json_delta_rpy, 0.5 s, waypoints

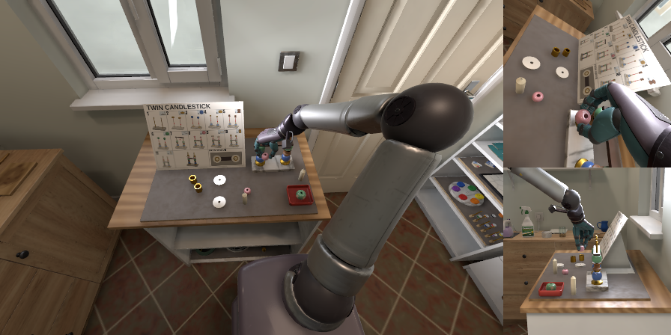R 542 54 166, 0 0 -100, 42 91 0, 23, tips 15 27 124, 25 65 125, 7 65 125, -10 42 56, -22 42 51. Base. Head -4 52. Camera 17 148 753, 62 -4 -78, -7 -100 0

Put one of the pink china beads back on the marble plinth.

{"arm": {"position": {"x": 58.5, "y": -96.9, "z": 80.8}, "rotation": {"roll": 0.4, "pitch": 0.0, "yaw": -11.2}, "grip": 0.09, "thumb": {"thumb_x": 2.6, "thumb_y": 27.3, "thumb_z": -10.2}, "index": {"index_x": -2.7, "index_y": -14.6, "index_z": -4.7}, "middle": {"middle_x": -0.8, "middle_y": -14.0, "middle_z": -5.8}, "ring": {"ring_x": -0.1, "ring_y": 0.3, "ring_z": -0.3}, "little": {"little_x": 0.3, "little_y": 0.2, "little_z": -0.2}}, "base": {"forward": -0.2, "left": 0.1, "turn_left": 0.0}}
